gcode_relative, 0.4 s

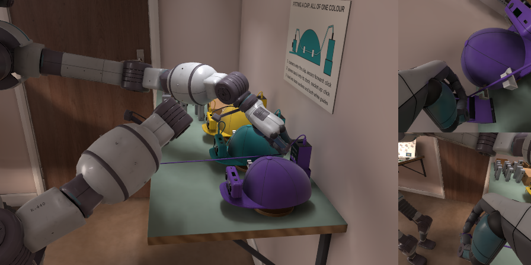R 547 -169 96, -48 0 -88, -1 100 0, 0, tips 25 44 133, 27 70 136, 9 56 78. L 1014 -152 115, 55 9 -83, -37 92 -14, 0, tips 23 -51 133, 29 -64 135, 8 -56 79. Base. Camera 669 -1065 573, 9 92 -39, 100 -9 0

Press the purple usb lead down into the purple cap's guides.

T1 M100 (thumb) 0.1 0.1 -0.1
T1 M100 (index) -0.3 -0.1 -1.0
